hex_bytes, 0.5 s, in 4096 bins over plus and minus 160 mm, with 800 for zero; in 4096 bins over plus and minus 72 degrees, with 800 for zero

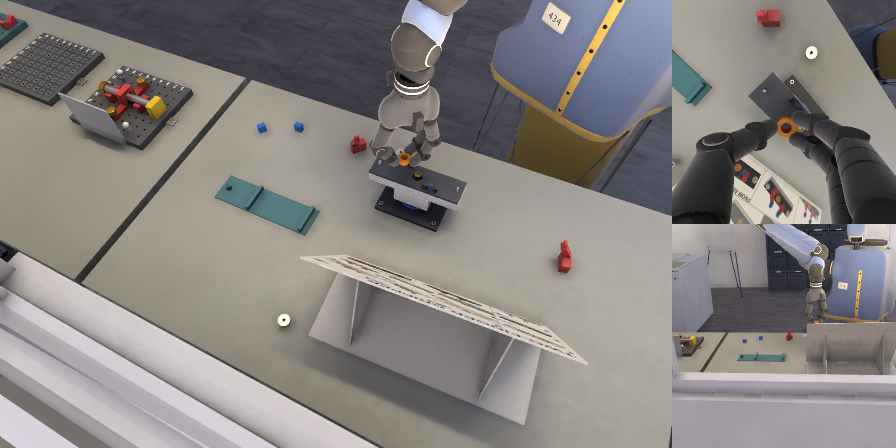R 92 739 611, -1 100 0, 95 1 30, 16, tips 0 -20 176, 15 19 178, -15 18 177. Base. Camera 1746, -5 85 52, 100 6 0

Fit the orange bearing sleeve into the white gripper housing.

70A9188E880880B644FEA800800800800800800800800800800800800
